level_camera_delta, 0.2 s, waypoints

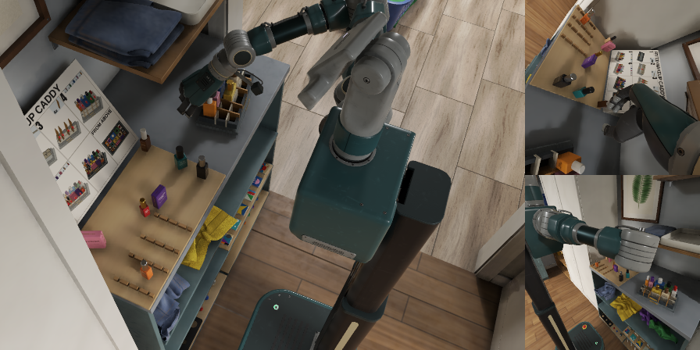R -112 1138 938, -27 93 26, -69 0 -73, 31, tips 15 24 124, 23 69 125, 6 70 126, -10 40 66, -21 40 59. Base. Camera 1321, 5 84 54, 100 -6 0

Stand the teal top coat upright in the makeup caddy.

R466535436502526502501t500500500i500501500m500499500r500500500l500499501 B500500501
